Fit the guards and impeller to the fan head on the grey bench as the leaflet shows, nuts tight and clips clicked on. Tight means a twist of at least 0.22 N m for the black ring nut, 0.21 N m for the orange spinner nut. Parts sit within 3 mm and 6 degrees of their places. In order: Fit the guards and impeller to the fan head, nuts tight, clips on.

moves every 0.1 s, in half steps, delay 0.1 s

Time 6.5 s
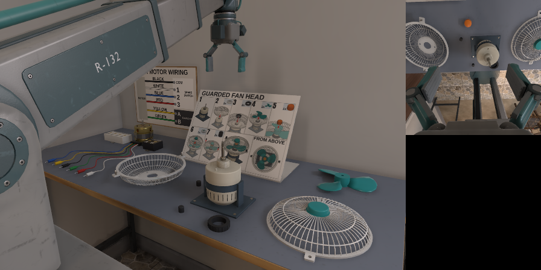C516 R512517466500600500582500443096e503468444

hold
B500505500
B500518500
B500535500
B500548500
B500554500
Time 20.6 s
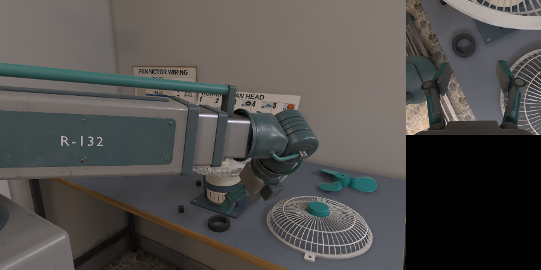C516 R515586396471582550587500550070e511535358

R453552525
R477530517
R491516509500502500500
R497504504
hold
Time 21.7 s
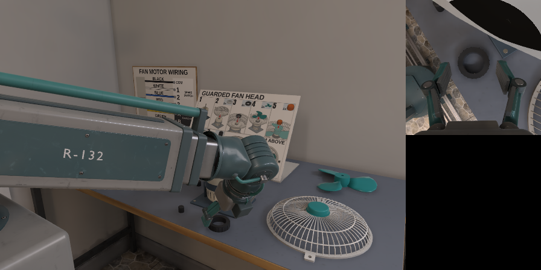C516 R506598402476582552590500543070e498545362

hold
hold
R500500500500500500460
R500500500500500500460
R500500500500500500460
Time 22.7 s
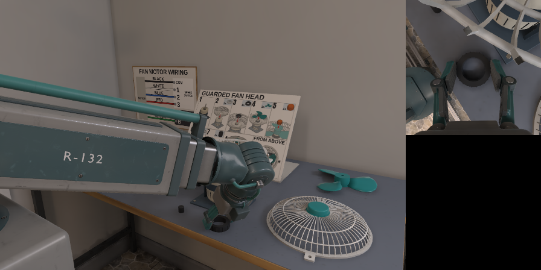C516 R505601404476582552590500543052e498547363

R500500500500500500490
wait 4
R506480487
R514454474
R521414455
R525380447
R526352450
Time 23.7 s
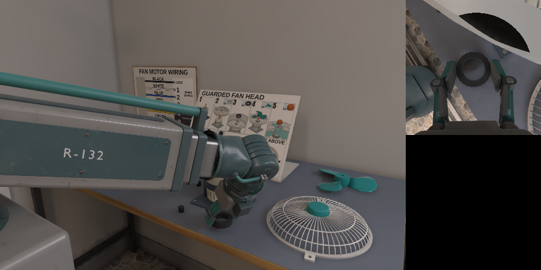C516 R506597402476582552590500543053e499542360

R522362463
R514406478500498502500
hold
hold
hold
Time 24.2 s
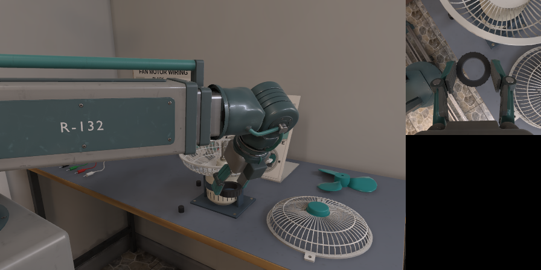C516 R510572394475582551590500543052e501524355

hold
R504480490
R511458482
R515434482
R517422497
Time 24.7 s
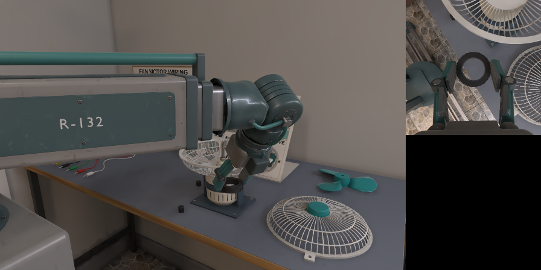C516 R511569392475582551590501543052e502522354

R510428538
R501440581
R492456624
R486466650
R484474660502502500500
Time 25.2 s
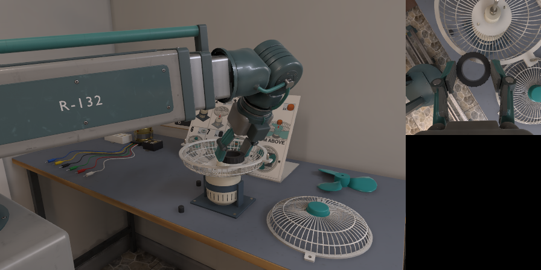C516 R512557401475582551590501543052e504512361

R483482657
R486496636
R489514606
R493542566
R497568532
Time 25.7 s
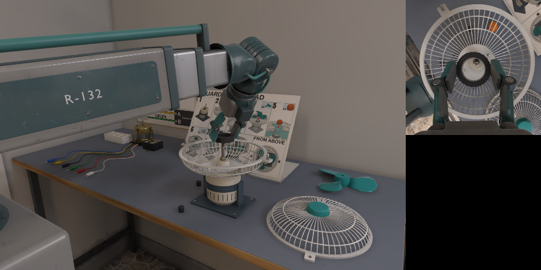C516 R509554432475582551590501543052e504509386

R498574510
R500566502
R500542500500500498500
R500520500
hold
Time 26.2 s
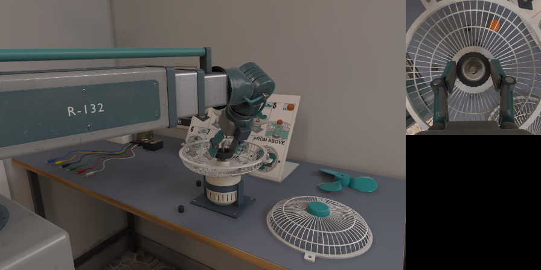C516 R509567434475582552590500543052e504520389

hold
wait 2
R500502500
R500504500
R500506500
R500508500
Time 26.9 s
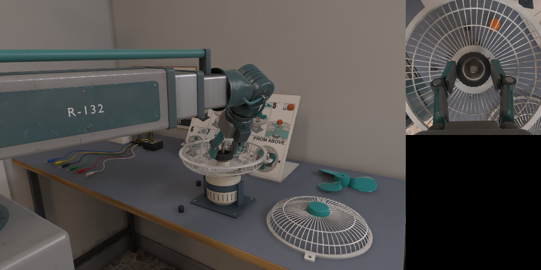C516 R509567434476582552590500543052e504520389

R500510500
R500512500
R500512500
R500512500
R500512500
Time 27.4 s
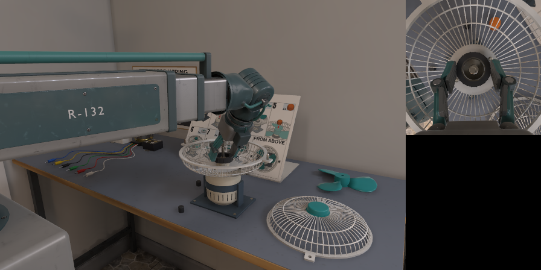C516 R509569434476582552590500543052e504522389

R500512500
R500512500
R500512500
R500500500
hold
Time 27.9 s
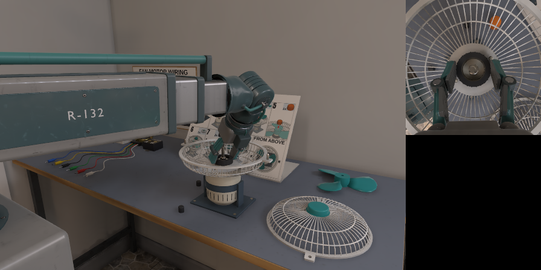C516 R509571434475582552590500543052e504523389

hold
hold
hold
hold
R500500500500500500514
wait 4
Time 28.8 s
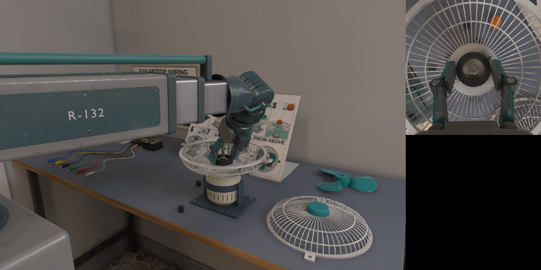C516 R509571434475582552590500543054e504523389

hold
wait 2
R502500500494484497500
R502500500489464494500
R504500503484436487500
R504500503479414482500
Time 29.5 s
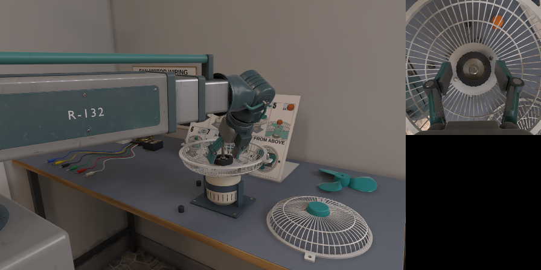C516 R509571434473583548587500549066e505523391

R502498502478398474500
R502498502476388470500
R499500504481384465500
R499500504486382461500
R498500502494382461500
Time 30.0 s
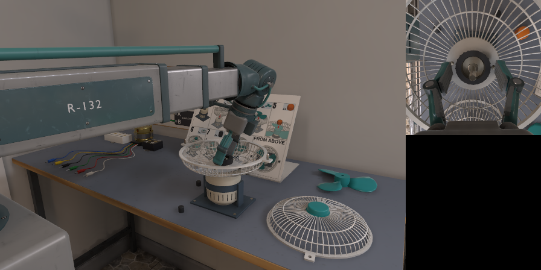C516 R510571435468594514537499593066e510518409

R496500499500384462500
R496502499506388462500
R496502499511398467500
R498502500512418476500
R500500498509440483500
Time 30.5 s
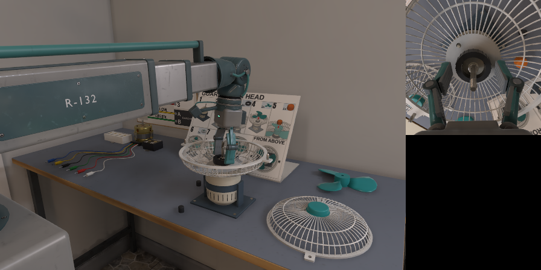C516 R509571435489599496466500594066e498515417

R500500498506466489500
R500500500503484494460
R498500500502494498460
R500500502500498500460
R500500500500500500460
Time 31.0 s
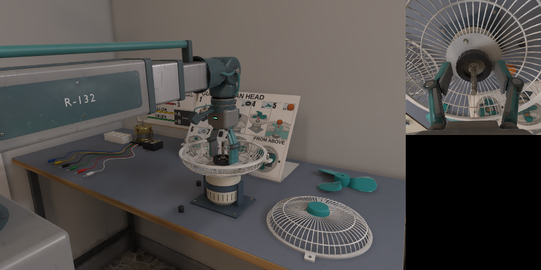C516 R509571435500600500436500577063e493515415

R502500500500502500460
R500502500500502500490
R500502500500500500490
R500502500500500500490
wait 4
R500502500500544500500
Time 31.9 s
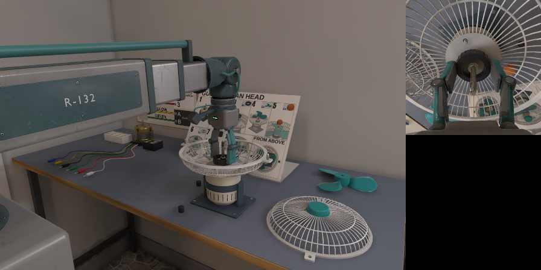C516 R509571435500600500436500577052e493515415

R500502500500586500500
R500502500500624500500
R502502500500636500500
R502502500500640500500
R502502500500640500500
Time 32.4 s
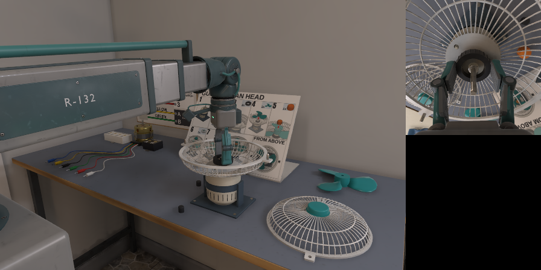C516 R509571435500600500486500599052e493515415

R502502500500640500500
R502502500500640500500
R502502500500640500500
R502502500500640500500
R502502500500640500500
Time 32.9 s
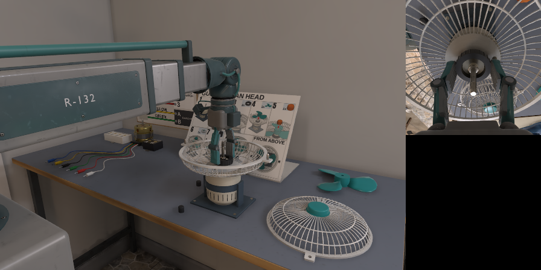C516 R509571435500600500574500567052e493515415

R502502500500640500500
R502502500500642500500
R502502500500642500500
R502502500500640500500
R502502500500640500500
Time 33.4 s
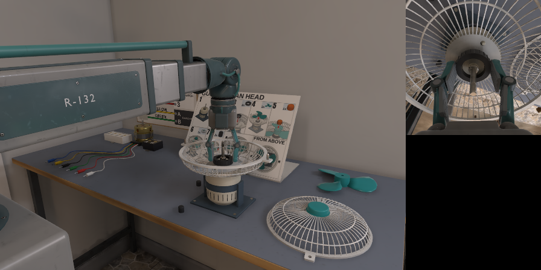C516 R509571435500600500599500486052e493515415

R502502500500640500500
R502502498500640500500
R500502500500640500500
R500502500500640500500
R500502500500642500500
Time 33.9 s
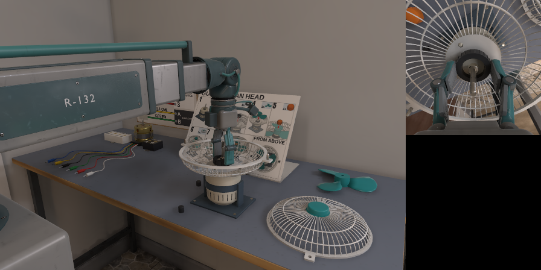C516 R509571435500600500544500410052e493515415

R500502498500642500500
R500502498500642500500
R500502498500640500500
R500502500500640500500
R500502500500640500500
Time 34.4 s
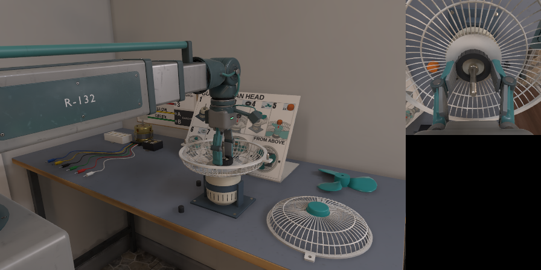C516 R509571435500600500441500419052e493515415

R500502500500640500500
R500502500500640500500
R500502500500640500500
R500502500500634500510
R500502500500598500500
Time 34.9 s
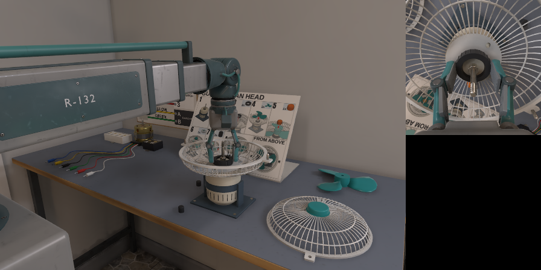C516 R509572435500600500400500503052e493515415

hold
hold
R500500500500498500500
R500500500500454500500
R500500500500408500500
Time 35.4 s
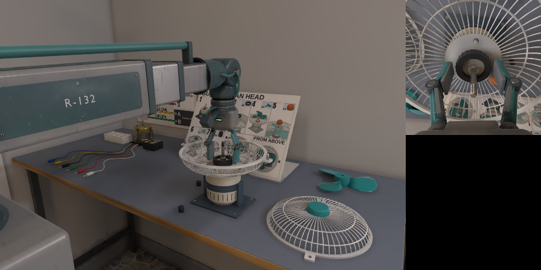C516 R509572435500600500410500544062e493516415

R500500500500372500500
R500500500500356500500
R500500500500352500500
R500500500500350500500
R500500500500350500500
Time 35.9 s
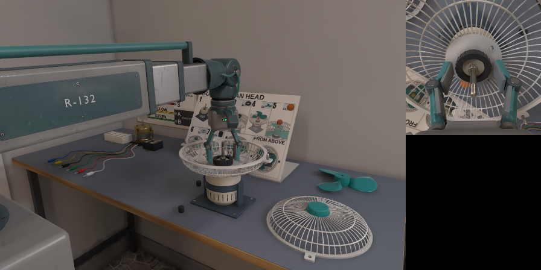C516 R509572435500600500406500467062e493516415

R500500500500350500500
R500500500500350500500
R500500500500350500500
R500500500500350500500
R500500500500350500500
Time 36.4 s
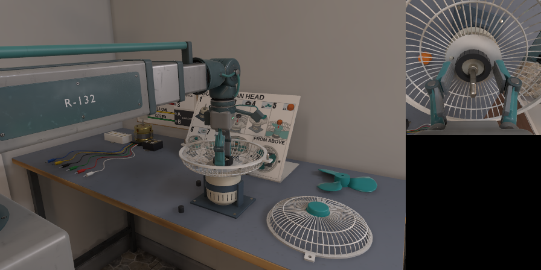C516 R509572435500600500481500402062e493516415

R500500500500350500500
R500500500500348500500
R500500500498348500500
R500500500498350500500
R500500500498350500500
